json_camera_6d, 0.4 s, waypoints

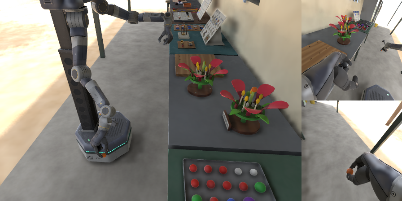R -260 296 1052, 24 91 34, -75 40 -53, 5, tips 15 33 124, 16 62 126, 6 45 64, -10 42 57, -22 41 52. L 85 -443 1469, -57 82 9, -62 -50 61, 24, tips 18 -21 115, 16 -76 119, 6 -44 88, -10 -40 66, -21 -39 59. Base. Camera 1519, -2 -81 -58
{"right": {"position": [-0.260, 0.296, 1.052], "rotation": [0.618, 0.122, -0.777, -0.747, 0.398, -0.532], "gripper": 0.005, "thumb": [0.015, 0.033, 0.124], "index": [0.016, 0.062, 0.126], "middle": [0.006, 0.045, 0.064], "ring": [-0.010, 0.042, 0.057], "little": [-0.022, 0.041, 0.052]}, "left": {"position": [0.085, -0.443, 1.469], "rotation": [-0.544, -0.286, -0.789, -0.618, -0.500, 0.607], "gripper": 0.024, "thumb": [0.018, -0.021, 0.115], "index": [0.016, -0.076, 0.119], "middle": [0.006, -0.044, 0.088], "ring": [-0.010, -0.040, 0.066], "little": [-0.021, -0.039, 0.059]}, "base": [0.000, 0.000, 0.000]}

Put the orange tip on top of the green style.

{"right": {"position": [-0.260, 0.296, 1.052], "rotation": [0.618, 0.122, -0.777, -0.747, 0.398, -0.532], "gripper": 0.000, "thumb": [0.017, 0.042, 0.122], "index": [0.017, 0.053, 0.123], "middle": [0.006, 0.045, 0.064], "ring": [-0.011, 0.042, 0.057], "little": [-0.021, 0.041, 0.052]}, "left": {"position": [0.085, -0.443, 1.469], "rotation": [-0.544, -0.286, -0.789, -0.618, -0.500, 0.607], "gripper": 0.096, "thumb": [0.015, 0.012, 0.124], "index": [0.024, -0.105, 0.125], "middle": [0.006, -0.105, 0.125], "ring": [-0.010, -0.040, 0.066], "little": [-0.021, -0.039, 0.059]}, "base": [0.000, 0.000, 0.000]}
